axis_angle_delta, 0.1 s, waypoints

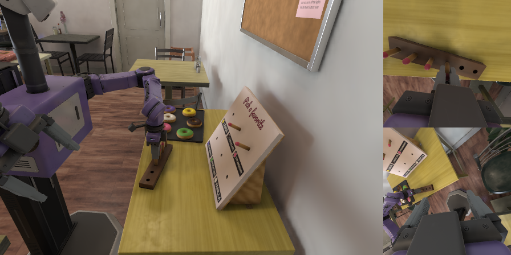R 340 -394 372, 36 32 -88, -20 -89 -40, 94. L 436 50 80, 1 0 -100, -3 -100 0, 12. Camera 594 -702 658, -2 87 -50, 100 5 5

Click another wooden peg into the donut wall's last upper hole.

right position: -0.1 0.0 0.0
left position: 2.4 1.3 4.9; rotation: 0.04 -0.99 0.10 11.7; gripper: 0.0
